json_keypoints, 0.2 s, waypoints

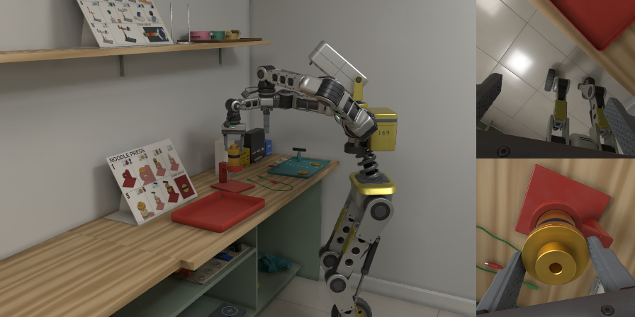R 577 -181 204, 0 0 -100, 99 -10 0, 66. L 427 232 386, 0 0 -100, 0 -100 0, 110. Base. Camera 455 2168 757, 4 -97 -25, -100 -4 -1
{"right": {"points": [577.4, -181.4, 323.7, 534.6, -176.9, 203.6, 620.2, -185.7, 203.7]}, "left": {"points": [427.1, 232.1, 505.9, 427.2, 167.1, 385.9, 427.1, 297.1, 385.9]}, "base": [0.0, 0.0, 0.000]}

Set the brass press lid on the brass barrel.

{"right": {"points": [578.3, -181.6, 323.7, 546.0, -161.1, 204.0, 608.8, -201.6, 203.4]}, "left": {"points": [427.6, 232.1, 505.5, 427.6, 167.0, 385.6, 427.5, 297.0, 385.5]}}
